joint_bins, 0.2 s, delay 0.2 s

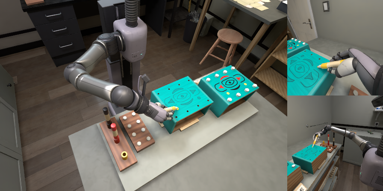R joints 99 55 98 82 -58 -55 30, 582 -114 189, -14 74 -66, 98 18 -1, 11, tips 13 26 104, 20 51 106, 5 47 105, -9 36 47. Torso joints 707. Base. Camera 800 -374 708, -50 33 -80, 49 87 4

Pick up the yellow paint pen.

128 128 128 126 129 127 126 0 128 128 128 128 128 128 128 128 128 128 128 128 128 128 128 128
